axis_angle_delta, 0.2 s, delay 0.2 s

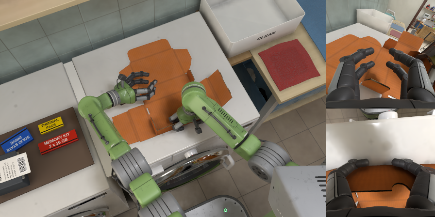R 488 -25 1, 0 2 -100, 4 100 2, 45, tips 19 -30 131, 18 30 131, -18 31 131, -18 -31 130. L 670 55 85, 18 -94 -30, -93 -26 27, 32, tips 18 26 146, 18 -22 146, -18 -22 145, -18 22 146. Base. Camera 118 247 1274, 34 -15 -93, -40 -91 0

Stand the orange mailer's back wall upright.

right position: -0.2 0.0 -1.6; rotation: 0.15 0.99 0.05 2.3; gripper: 4.5; thumb: -0.1 0.0 0.0; index: 0.0 0.0 0.0; middle: 0.0 0.1 0.3; ring: 0.0 -0.1 0.6
left position: 0.0 0.1 -3.1; rotation: 0.85 0.10 0.52 0.2; gripper: 3.6; thumb: 0.0 0.0 0.0; index: 0.0 -0.4 0.1; middle: 0.0 -0.4 0.1; ring: 0.0 0.4 0.1
base: 0.0 0.0 0.0
